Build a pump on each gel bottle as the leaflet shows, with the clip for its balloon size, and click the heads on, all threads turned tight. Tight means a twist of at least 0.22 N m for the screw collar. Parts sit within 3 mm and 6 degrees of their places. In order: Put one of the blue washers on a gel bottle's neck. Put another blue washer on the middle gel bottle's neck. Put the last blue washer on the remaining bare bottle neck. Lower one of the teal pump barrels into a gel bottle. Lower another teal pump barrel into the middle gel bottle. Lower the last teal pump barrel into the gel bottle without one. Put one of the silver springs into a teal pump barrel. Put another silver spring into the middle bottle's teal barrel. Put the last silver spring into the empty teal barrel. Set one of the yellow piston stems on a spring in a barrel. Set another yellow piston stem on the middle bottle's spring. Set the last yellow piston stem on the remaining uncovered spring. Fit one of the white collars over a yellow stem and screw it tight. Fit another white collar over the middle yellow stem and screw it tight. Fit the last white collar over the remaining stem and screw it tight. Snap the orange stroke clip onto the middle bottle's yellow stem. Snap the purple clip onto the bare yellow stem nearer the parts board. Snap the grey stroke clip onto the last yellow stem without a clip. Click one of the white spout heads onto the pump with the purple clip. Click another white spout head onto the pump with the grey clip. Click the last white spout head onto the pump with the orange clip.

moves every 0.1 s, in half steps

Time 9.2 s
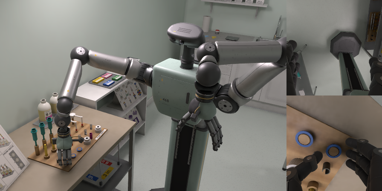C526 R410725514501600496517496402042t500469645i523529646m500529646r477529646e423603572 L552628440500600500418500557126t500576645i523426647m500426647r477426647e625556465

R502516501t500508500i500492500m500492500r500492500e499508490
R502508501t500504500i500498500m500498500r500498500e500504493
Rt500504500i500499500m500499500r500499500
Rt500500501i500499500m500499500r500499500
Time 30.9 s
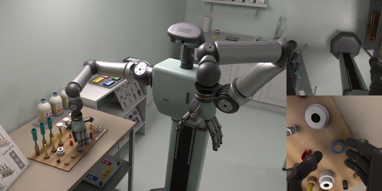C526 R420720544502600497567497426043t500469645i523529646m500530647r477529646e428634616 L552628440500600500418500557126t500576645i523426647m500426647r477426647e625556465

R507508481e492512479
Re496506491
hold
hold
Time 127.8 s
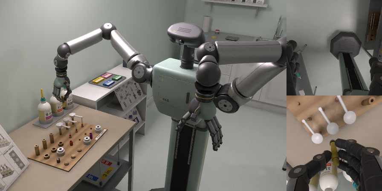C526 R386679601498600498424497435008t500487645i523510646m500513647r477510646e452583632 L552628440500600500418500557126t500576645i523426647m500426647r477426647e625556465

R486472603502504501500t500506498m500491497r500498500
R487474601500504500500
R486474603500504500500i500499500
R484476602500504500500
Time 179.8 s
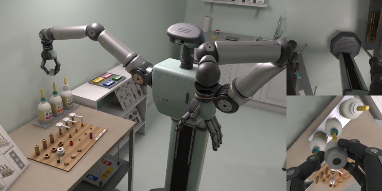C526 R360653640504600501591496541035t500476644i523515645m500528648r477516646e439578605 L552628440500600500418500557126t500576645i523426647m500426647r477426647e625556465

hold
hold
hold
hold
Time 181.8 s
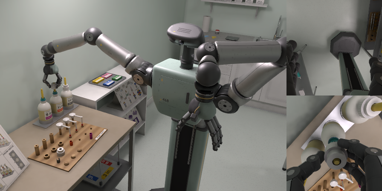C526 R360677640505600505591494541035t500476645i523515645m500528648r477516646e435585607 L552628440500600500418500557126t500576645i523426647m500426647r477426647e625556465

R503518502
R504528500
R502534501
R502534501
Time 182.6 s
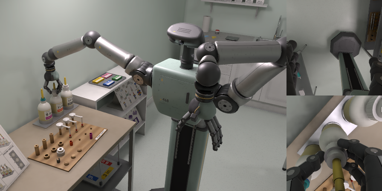C526 R360688640505600505591494540035t500475645i523514645m500528647r477516646e433590609 L552628440500600500418500557126t500576645i523426647m500426647r477426647e625556465

hold
hold
R502502501500548500500
R501502503500596500500
R501502505498612499500
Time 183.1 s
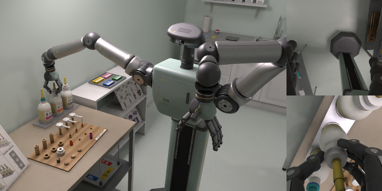C526 R360688641506600504600494506035t500475645i523514645m500528647r477516646e432593610 L552628440500600500418500557126t500576645i523426647m500426647r477426647e624556465

R501502505498614499500
R501502505500616500500
R501502505500618500500
R503502506500616500500
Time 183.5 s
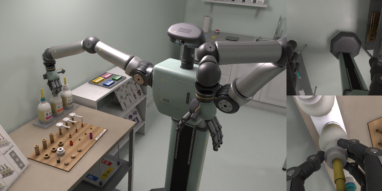C526 R360688641507600498570494429035t500476645i523514645m500528647r477516646e431600614 L552628439500600500418500557126t500576645i523426647m500426647r477426647e624556465

R503500506500616500500
R503500506500616500500
R504500505500616500500
R506500506498616499500
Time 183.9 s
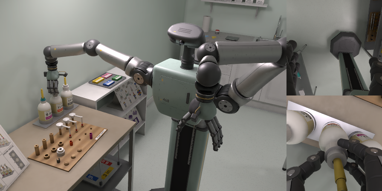C526 R361688641502600494491494401035t500476645i523515645m500529647r477516646e432605618 L552628439500600500418500557126t500576645i523426647m500426647r477426647e624556465

R506500506498616499500e513508529
R504500505501614498500e524490535
R505500503501612498500e525492536
R505500503500610500500e520504533
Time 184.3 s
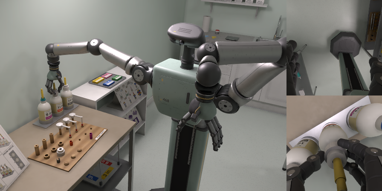C526 R361688641497600494419494442035t500476645i523515645m500528647r477516646e436605625 L552628439500600500418500557126t500576645i523426647m500426647r477426647e624556465

R505500503500610500500
R505500503500608500500t500519493i500493497
R505500503500606500500t500518494r500490497e505512515
R504500505501576498500t500509498i500497499m500490498r500495499
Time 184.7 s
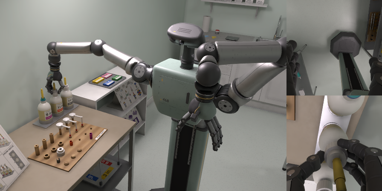C526 R361688640493600498402493519035t500476645i523514645m500528647r477516646e439608631 L552628440500600500418500557126t500576645i523426647m500426647r477426647e624556465

R506498506500534500500t500501500i500501500m500500501r500501500e500494500
R506500506500508500500t500500499m500501500e503488499
R506500506500498500500t500500499i500501500m500501500r500501500e503492499
R505498507501468498500t500499500i500501500r500501500e495490488
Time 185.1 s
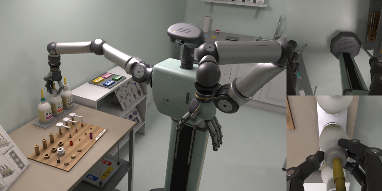C526 R362689640493600499405494532038t500474645i523516645m500530648r477517646e439606631 L552628440500600500418500557126t500576645i523426647m500426647r477426647e625556465

R504498509502424497500t500499500i500502500m500501500r500502500
R502500508504396498500t500495500i500506500m500505499r500506500
R501500505504388498500t500490500i500513500m500507499r500513500
R502498501504386498500i500515500r500513500
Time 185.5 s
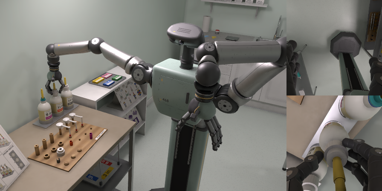C526 R361689642497600497407496464047t500470645i523525646m500534647r477523646e436603625 L552628440500600500418500557126t500576645i523426647m500426647r477426647e624556465

R500496500504384500500t500495500i500512500m500502499
R501496498504386500500t500499500i500504500m500499499r500505500
R503496499504386500500i500499501m500498500
R503498499503388502500m500497500
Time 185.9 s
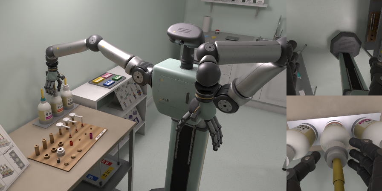C526 R361689641500600499469499405053t500465645i523534646m500536646r477532646e435597620 L552628440500600500418500557126t500576645i523426647m500426647r477426647e625556465

R502498501502388501500
R502496501502388501500i500499500
R502498501501390503500
R503498499499386502500
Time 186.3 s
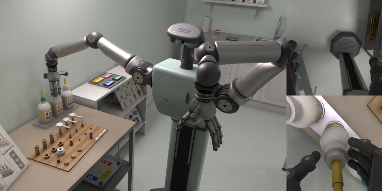C526 R361689641500600500552500414050t500465645i523533647m500533646r477533646e436592616 L552628440500600500418500557126t500576645i523426647m500426647r477426647e625556465

R503496499499388502500
R503498499501388503500t500504500i500496500m500496500r500497500
R501498498501388503500t500507500i500492500m500493500r500493500
R503498499500418500500t500510500i500490500m500490500r500490500
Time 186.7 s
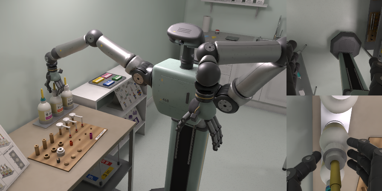C526 R361689641500600500599500484045t500468645i523530647m500530647r477530646e435589613 L552628440500600500418500557126t500576645i523426647m500426647r477426647e625556465

R502496501500464500500t500512500i500489500m500489500r500489500
Rt500512500i500489500m500501500r500489500
R503498502t500504498i500499499m500496498r500500499
Rt500510496i500498498m500490497r500499499
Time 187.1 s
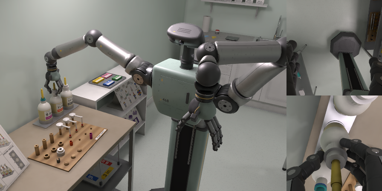C526 R360688641500600500600500500037t500474646i523518647m500530647r477520646e435589612 L552628440500600500418500557126t500576645i523426647m500426647r477426647e625556465

Rt500518492i500496497m500484496r500496497
R503498502500530500500i500494498r500494498
R505496503500578500500t500521492i500493498m500483496r500493498
R505496503500608500500t500520493i500495499m500482496
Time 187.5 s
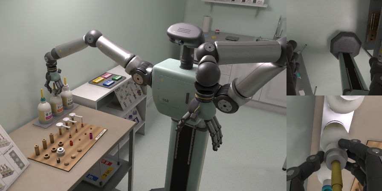C526 R360689641500600500596500473035t500475644i523515644m500529647r477519645e435589613 L552628440500600500418500557126t500576645i523426647m500426647r477426647e625556465

R505496503500614500500i500496499
R505496503500614500500
R506496501500616500500m500481495
R506496501500616500500
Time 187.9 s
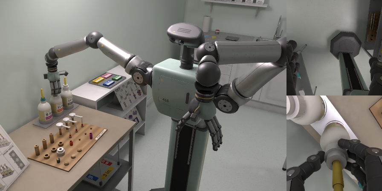C526 R361689641500600500541500409035t500476644i523516645m500529647r477519645e436593617 L552628440500600500418500557126t500576645i523426647m500426647r477426647e625556465

R504496500500614500500
R503496502500612500500
R503496502500614500500
R503496502500614500500e493524505
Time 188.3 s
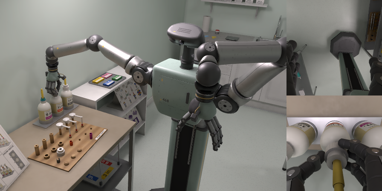C526 R361689641500600500456500410035t500477644i523516645m500529647r477519645e435599621 L552628440500600500418500557126t500576645i523426647m500426647r477426647e625556465

R503496502500614500500
R503496502500614500500
R503496502501616498500e492522498
R502496504501614498500e494510494
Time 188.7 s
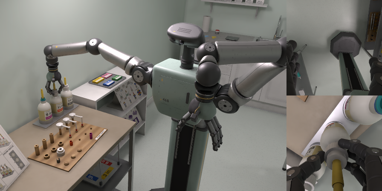C526 R362689641500600499403500476035t500476644i523516645m500529647r477518645e434604622 L552628440500600500418500557126t500576645i523426647m500426647r477426647e625556465

R502496504501614498500t500517493e497500494
R502496504502584501500t500509497i500498499m500491498r500498499
R501496505502536501500t500501500i500501500m500500501r500501500e499496497
Rt500500499m500501500
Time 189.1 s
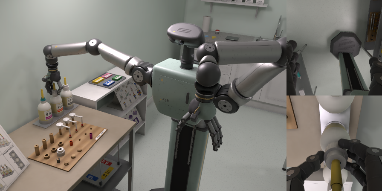C526 R361689640500600500406500535037t500475645i523516645m500529647r477518645e434604622 L552628439500600500418500557126t500576645i523426647m500426647r477426647e625556465

R504496505500496500500t500500499m500501500r500502500
R504496505502464501500t500500499i500502500m500501499e503482495
R503496506502420501500i500502500m500502500r500502500
R504496505502392501500t500496500i500507501m500505500r500506501
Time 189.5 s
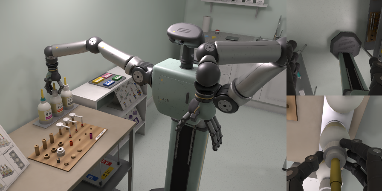C526 R361689641500600500400500507040t500473644i523520645m500531647r477520645e435600621 L552628440500600500418500557126t500576645i523426647m500426647r477426647e625556465

R503498502500386500500t500492500i500514500m500507500r500511501
R502498501500382500500t500492501i500515501m500505500r500511502
R502498501499384502500t500495501i500509501m500502500r500508501
R502496501501386503500i500503501m500499500
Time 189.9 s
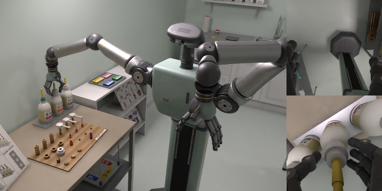C526 R361689642501600500431500428053t500466645i523534646m500537647r477531647e436595619 L552628440500600500418500557126t500576645i523426647m500426647r477426647e625556465

R502498501501388503500i500499500m500498500
R500496500500386500500m500497500
R503498499500386500500
R503498499501386503500
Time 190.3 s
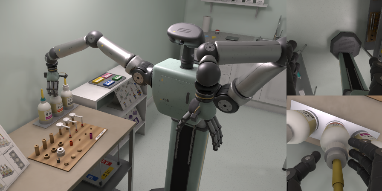C526 R361689641501600500500500400051t500465645i523533647m500535647r477533647e436591615 L552628440500600500418500557126t500576645i523426647m500426647r477426647e625556465

R503498499499388502500
R502496501500386500500
R502498501501390503500t500501500
R501498498501388503500t500504500i500496500m500496500r500496500
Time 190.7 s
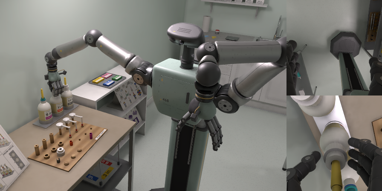C526 R361689641500600500583500444051t500465645i523533646m500534647r477533647e435588611 L552628440500600500418500557126t500576645i523426647m500426647r477426647e625556465

R503498499499388502500t500508500i500493500m500492500r500493500
R502496501500416500500t500510500i500490500m500489500r500490500
R502496501500464500500t500512500i500489500m500488500r500489500
R503498499499494502500t500503500i500488500m500499499r500489500
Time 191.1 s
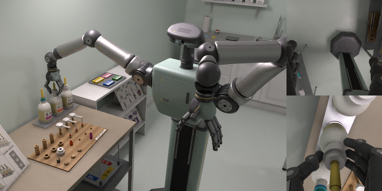C526 R361689641500600500600500498038t500472645i523525647m500527648r477525647e434588609 L552628440500600500418500557126t500576645i523426647m500426647r477426647e625556465

Rt500505498i500500499m500495498r500500499
R504498500t500513495i500499498m500490497r500499498
R504498500500530500500t500521491i500497497m500486496r500496497
R504496500500578500500t500521492i500495498r500494498
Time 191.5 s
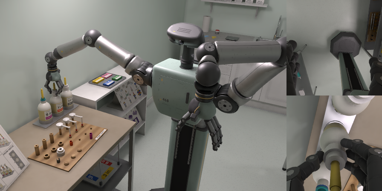C526 R360689641500600500599500490035t500474645i523519645m500528647r477519645e434588609 L552628440500600500418500557126t500576645i523426647m500426647r477426647e625556465

R504496500500606500500t500522492i500494499m500483496r500493498
R506496501498614499500t500520493r500494499
R506496501498618499500i500498500
R504496500500616500500m500481495
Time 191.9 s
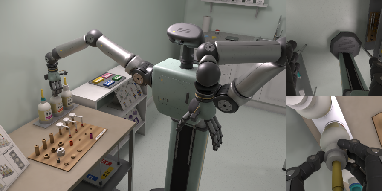C526 R361689642500600499560500420035t500476644i523515644m500529647r477519645e436589614 L552628440500600500418500557126t500576645i523426647m500426647r477426647e625556465

R504496500501616498500e499510509
R503496499501616498500
R503496499500616500500
R503496499500614500500
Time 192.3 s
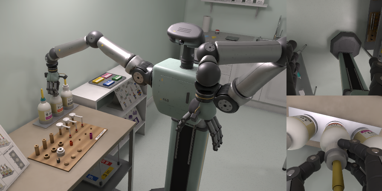C526 R361690641500600500476500403035t500476644i523515644m500529647r477519645e436592617 L552628439500600500418500557126t500576645i523426647m500426647r477426647e625556465

R502496501500614500500
R502496501500616500500
R502494501500614500500
R501494503501614498500
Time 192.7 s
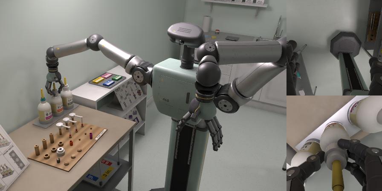C526 R362690641500600499416500446035t500476644i523515644m500529647r477518645e436598621 L552628440500600500418500557126t500576645i523426647m500426647r477426647e625556465

R501496503501614498500
R501496505501614498500t500518493m500482495
R501494505500584500500t500509497m500491498r500498499
R503494506502536501500t500501500i500501500m500501500r500501500
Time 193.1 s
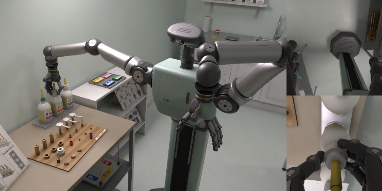C526 R361690640500600499405501531035t500475645i523515644m500528647r477518645e434604621 L552628439500600500418500557126t500576645i523426647m500426647r477426647e625556465

Rt500500499
R506496506500498500500t500500499i500502500r500501500
R504496505500468500500i500502500m500501500r500502500e501486494
R503496506502422501500t500499500i500503500m500502500r500503500
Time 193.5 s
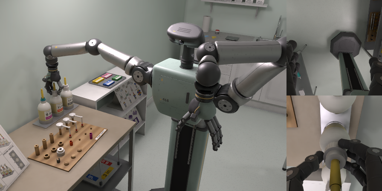C526 R361690640500600499405500531039t500473644i523516644m500530647r477519645e434603622 L552628440500600500418500557126t500576645i523426647m500426647r477426647e625556465

R504496505502392501500t500496500i500508501m500505500r500507500
R503498502502384501500t500492500i500516501m500507499r500511501
R503498502502384501500i500517501m500505499r500510501
R503498502499386502500t500496500i500510501m500501499r500507501
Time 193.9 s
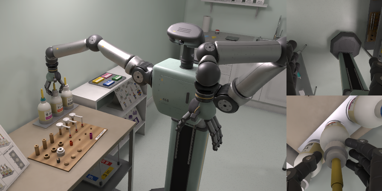C526 R361689641500600501417501445051t500467644i523531646m500536647r477529646e435597620 L552628440500600500418500557126t500576645i523426647m500426647r477426647e625556465

R502498501499386502500i500503501m500498500
R502496501502386501500m500497500r500502500
R502496501502386501500i500498500
R502496501499386502500i500499500r500501500
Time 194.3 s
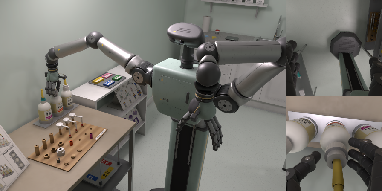C526 R361689642500600501488501401050t500466644i523534646m500534646r477532646e436592617 L552628440500600500418500557126t500576645i523426647m500426647r477426647e625556465

R503498499499386502500
R503498499502388501500
R503498499502386501500
R501498498499388502500
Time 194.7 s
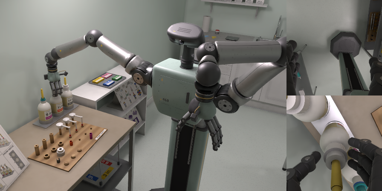C526 R361689641500600501568500427049t500466644i523533646m500533646r477533646e435589613 L552628440500600500418500557126t500576645i523426647m500426647r477426647e625556465

R503498499499388502500t500503500i500497500m500496500r500496500
R502496501499388502500t500507500i500493500m500493500r500493500e489502475
R502496501499418502500t500510500i500490500m500490500r500490500
R503498499500464500500t500511500i500489500m500489500r500489500
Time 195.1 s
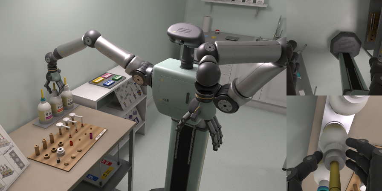C526 R361689641500600500600500496039t500471645i523527646m500528647r477527646e434589608 L552628440500600500418500557126t500576645i523426647m500426647r477426647e625556465

R503498499i500489500m500501500r500489500
Rt500503499i500500499m500496499r500500499
R504498500499502502500t500511496i500499498m500491497r500499498
R504498500499532502500t500519493i500496498m500486496r500496497
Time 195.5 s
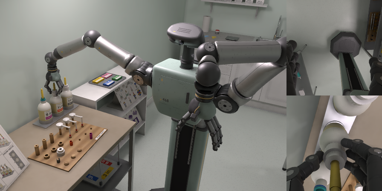C526 R361689641500600500600500499037t500473645i523521645m500528647r477520646e434589608 L552628440500600500418500557126t500576645i523426647m500426647r477426647e625556465

R504498500500578500500t500519493r500494498
R504498500500608500500t500520493i500494499m500484497r500493499
R504496500500616500500t500520493m500483496
R504496500498616499500i500497499
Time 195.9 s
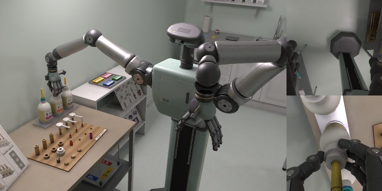C526 R361690641500600500576500434035t500475644i523515644m500528647r477519645e435588612 L552628440500600500418500557126t500576645i523426647m500426647r477426647e625556465

R504498500498616499500m500482495r500493498
R504496500500614500500
R504496500501614498500
R502496501501616498500
